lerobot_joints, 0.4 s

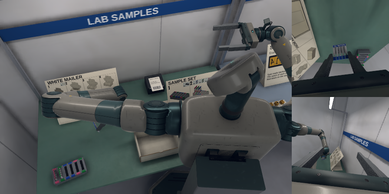R joints 53 39 -30 115 -58 57 -38, 527 -40 562, -7 100 -7, 100 7 4, 128. L joints 56 82 -96 129 53 -101 0, 267 578 132, -28 55 -79, -84 -54 -8, 56. Torso joints 904. Base. Camera -359 239 1292, 58 5 -81, 6 -100 -2
{"right_j1.pos": 52.6, "right_j2.pos": 38.6, "right_j3.pos": -30.4, "right_j4.pos": 114.7, "right_j5.pos": -58.1, "right_j6.pos": 57.3, "right_j7.pos": -38.0, "right_grip.pos": 100, "left_j1.pos": 55.6, "left_j2.pos": 81.9, "left_j3.pos": -96.2, "left_j4.pos": 129.0, "left_j5.pos": 53.2, "left_j6.pos": -100.7, "left_j7.pos": 0.0, "left_grip.pos": 44, "t1.pos": 904.3, "forward.pos": 0.0, "left.pos": 0.0, "turn_left.pos": 0.0}

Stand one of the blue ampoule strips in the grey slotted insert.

{"right_j1.pos": 52.6, "right_j2.pos": 38.6, "right_j3.pos": -30.4, "right_j4.pos": 114.7, "right_j5.pos": -58.1, "right_j6.pos": 57.3, "right_j7.pos": -38.0, "right_grip.pos": 100, "left_j1.pos": 48.3, "left_j2.pos": 92.1, "left_j3.pos": -101.6, "left_j4.pos": 131.0, "left_j5.pos": 43.0, "left_j6.pos": -96.0, "left_j7.pos": -7.3, "left_grip.pos": 39, "t1.pos": 904.3, "forward.pos": 0.1, "left.pos": 0.0, "turn_left.pos": 0.0}
